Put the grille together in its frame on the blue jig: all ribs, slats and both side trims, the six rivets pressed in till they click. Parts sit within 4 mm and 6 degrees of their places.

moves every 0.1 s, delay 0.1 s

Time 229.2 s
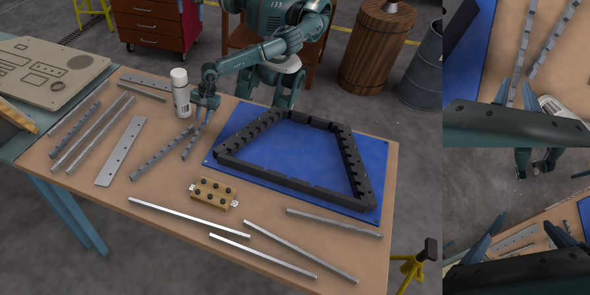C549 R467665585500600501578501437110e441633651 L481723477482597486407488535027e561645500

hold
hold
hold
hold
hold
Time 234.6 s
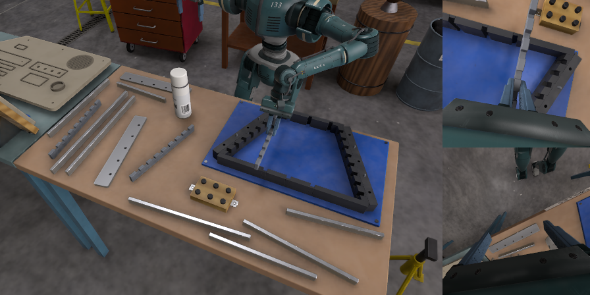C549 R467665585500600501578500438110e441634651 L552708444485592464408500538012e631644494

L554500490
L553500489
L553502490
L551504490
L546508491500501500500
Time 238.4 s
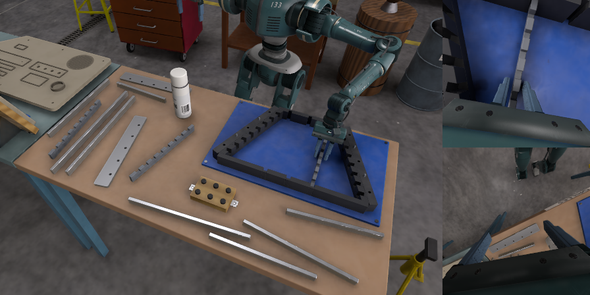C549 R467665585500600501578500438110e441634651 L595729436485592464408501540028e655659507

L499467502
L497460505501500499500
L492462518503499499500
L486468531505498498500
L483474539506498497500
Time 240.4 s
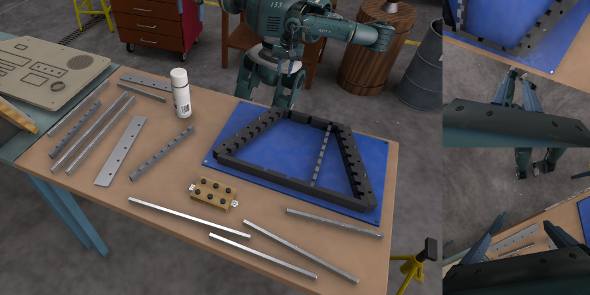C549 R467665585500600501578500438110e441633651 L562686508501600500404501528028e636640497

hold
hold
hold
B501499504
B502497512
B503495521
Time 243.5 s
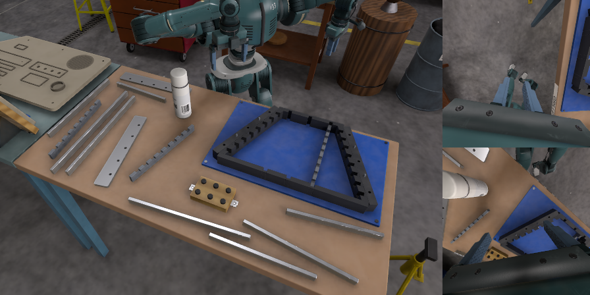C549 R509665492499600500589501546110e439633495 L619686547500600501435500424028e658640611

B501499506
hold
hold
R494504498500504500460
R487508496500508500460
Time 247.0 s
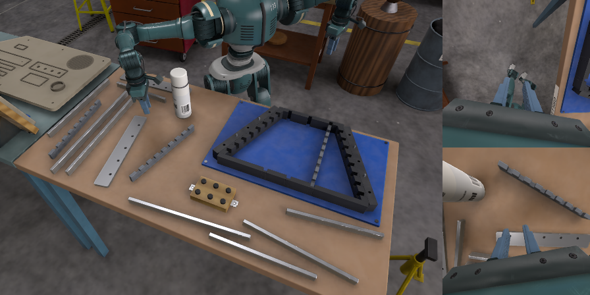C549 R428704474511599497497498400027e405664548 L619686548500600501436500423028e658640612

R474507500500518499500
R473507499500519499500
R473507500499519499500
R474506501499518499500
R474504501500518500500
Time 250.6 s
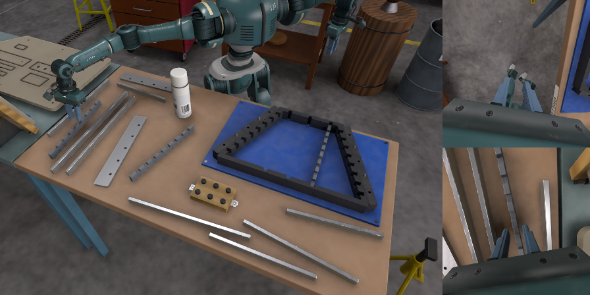C549 R351725481494598481405500530027e405669546 L619686548500600501436500423028e658640612

R500521495
R500519495
R500515496
R500508498
hold
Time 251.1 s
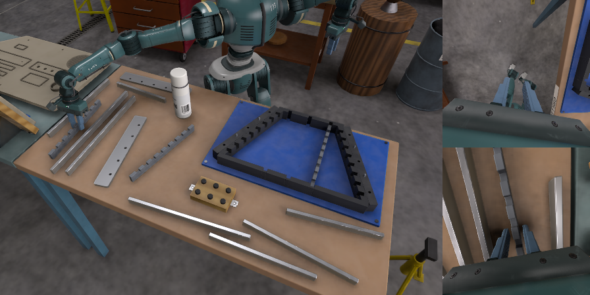C549 R351734478494598481405500530027e406672543 L619686548500600501436500423028e658640612

hold
R500500500500501500472
hold
hold
hold
hold
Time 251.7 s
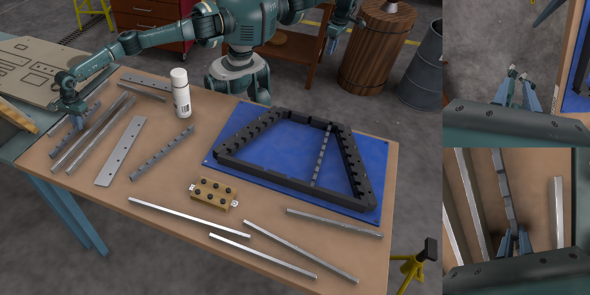C549 R351734478494598481405500531012e406672543 L619686548500600501436500423028e658640612

hold
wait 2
R500488500
R500475500
R503463499
R509456497e497488506
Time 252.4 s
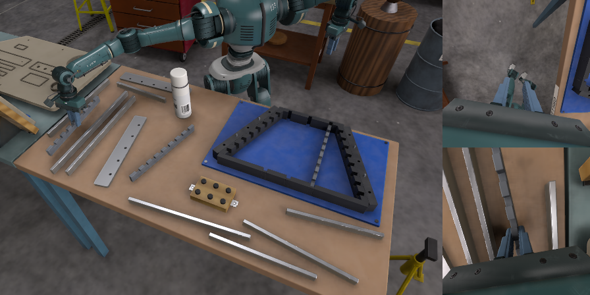C549 R351724478494598481405500531012e405668544 L619686548500600501436500423028e658640612

R521458492e499493511
R534467488
R544480485500501500500
R549491483
R551497482e500503503
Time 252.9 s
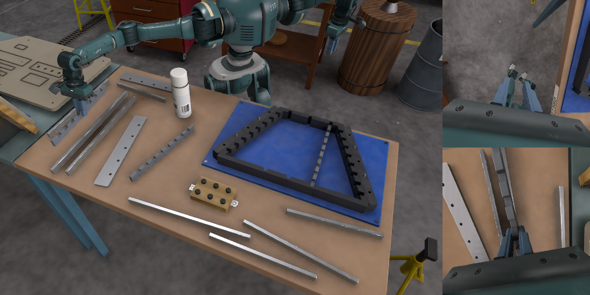C549 R371709472493598481405499532012e404665550 L619686548500600501436500423028e658640612

R552500482e500503498
R553501482500501499500e500500495
R553501482e501501492
R552500482
R552500482
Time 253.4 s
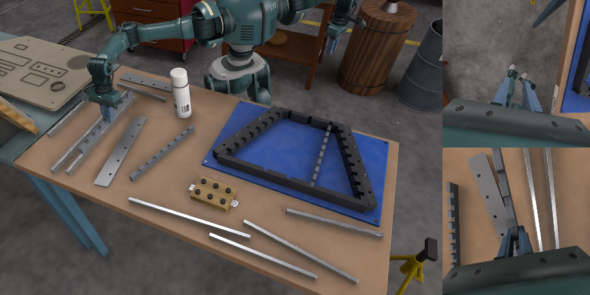C549 R400709462493598481406500533012e405666547 L619686548500600500436500423028e658639612

R552501483500501500500
R552499483
R552499484e504498475
R553500485500500499500e506500472
R553500486
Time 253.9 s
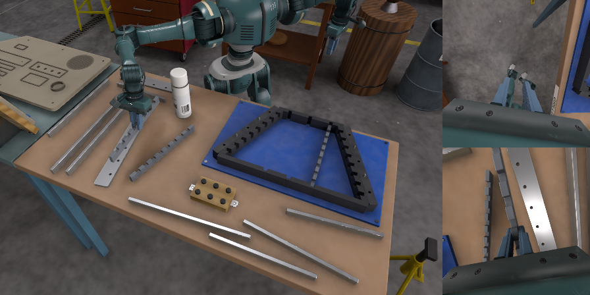C549 R429709454493598482406499534012e407664534 L619686548500600501436500423028e658640612

R553499487
R553500489500501500500
R553500489
R553500490
R554499491499501499500
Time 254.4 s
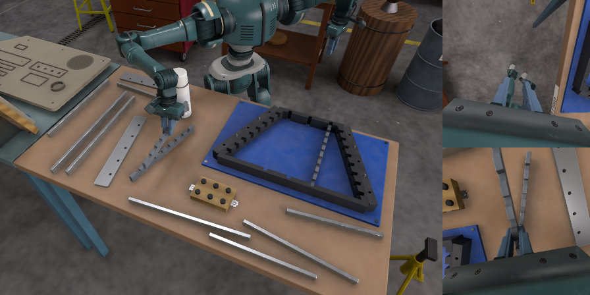C549 R458709448492598482406499535012e414660515 L619686548500600501436500423028e658640612

R554499493
R555499493
R555499494
R554500495e533492467
R554500497500501500500
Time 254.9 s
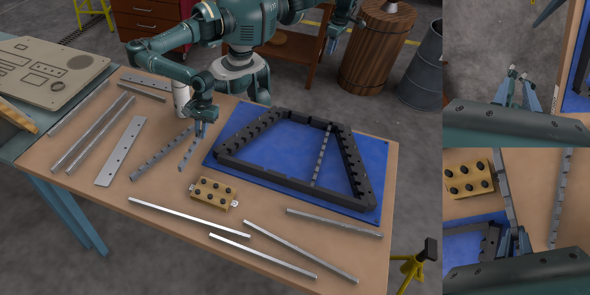C549 R489709444492598482407500536012e430656496 L619686548500600501436500423028e658640612

R554499498
R555500499
R555500499500500499500
R554500500500501499500
R554499501e547494482
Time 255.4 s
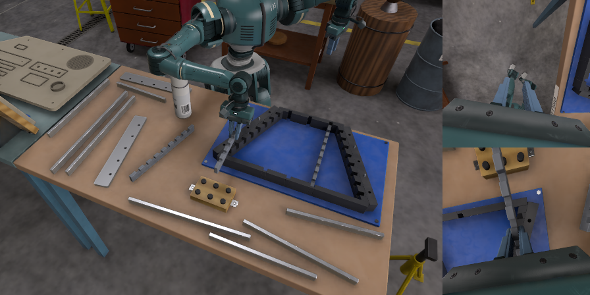C549 R519709444492598482407499538012e453654482 L619686548500600501436500423028e658640612

R555499502
R554499502
R554500501500501500500
R555500501
R554500502
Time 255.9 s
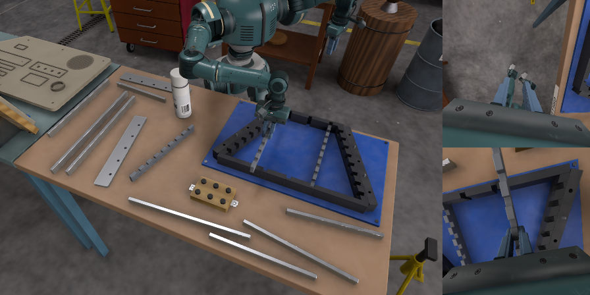C549 R549709445491598482408499539012e482653476 L619686548500600501436500423028e658640612

R553501502
R551504501
R546508501499501499500
R533513501
R518516500
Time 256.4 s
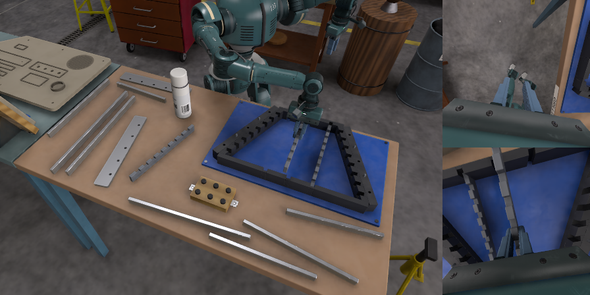C549 R575712446492598482408500540012e508656480 L619686548500600501436500423028e658640612

R506510499
R501503499
hold
hold
hold
R499506501
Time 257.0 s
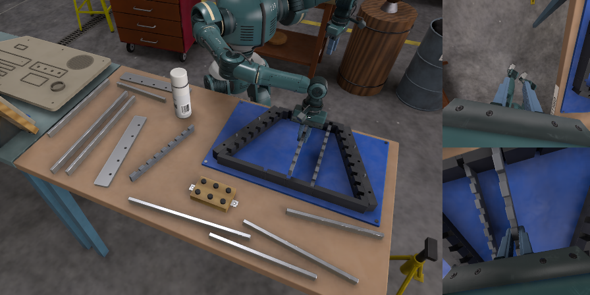C549 R576715446492598482408500540012e510657481 L619686548500600501436500423028e658640612

R499512502501500500500
R499512501
R500508500
R501505501
R501503503
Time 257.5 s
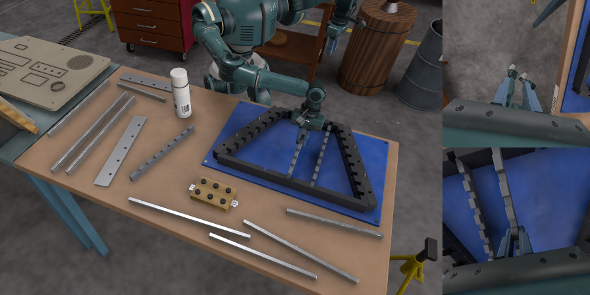C549 R576720447492598482408500540012e510660481 L619686548500600501436500423028e658640612

R500503502
R500503500500501500500
R500504499500500500500
R499507499
R499512499
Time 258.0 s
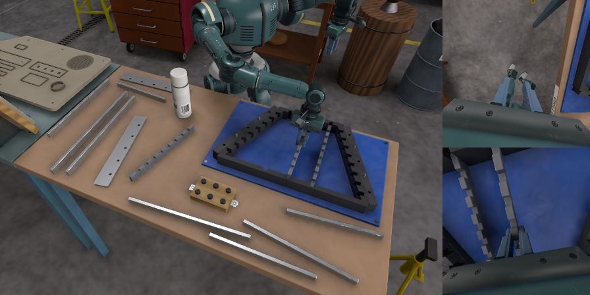C549 R576723447492598483408500540012e510661481 L619686548500600501436500423028e658640612

R500516500
R500518501
R500516500
R500509500
hold
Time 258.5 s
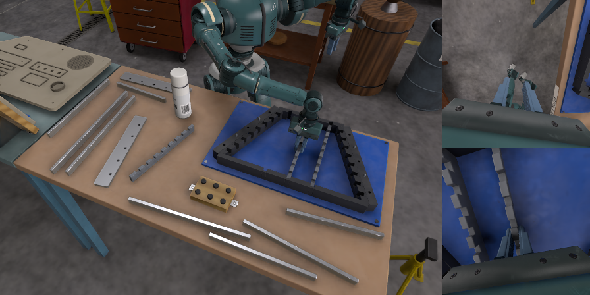C549 R576731447492598482408500540012e511665481 L619686548500600501436500423028e658640612

hold
hold
R500500500500500500516
hold
hold
hold
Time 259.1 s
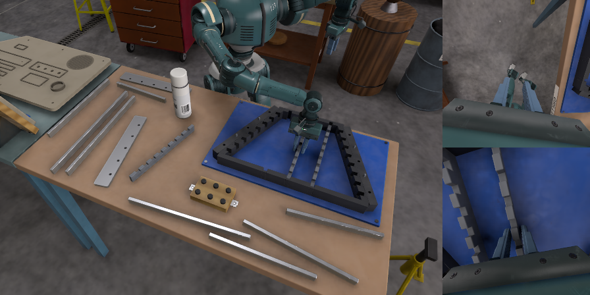C549 R576731447492598482408500540028e511665481 L619686548500600501436500423028e658640612

hold
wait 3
R500489500
R499477500
R494465500
R486460500501501500500
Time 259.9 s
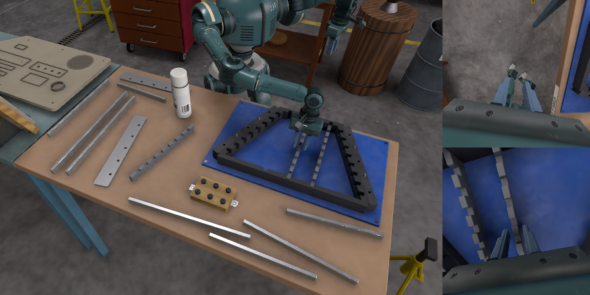C549 R575722447492598482408500540028e508661480 L619686548500600501436500423028e658640612

R472465500502502499500
R458476500502502499500
R450488499502503499500
R447496500502503499500
R446500500503503499500e448496499
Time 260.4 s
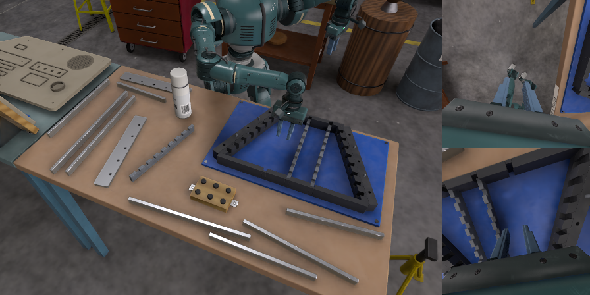C549 R553710447494599485410501544028e484655476 L619686548500600501436500423028e658640612

R446500500503503499500
R447500500502503500500
R446501500502503500500
R446500500503503499500
R447500500503503499500
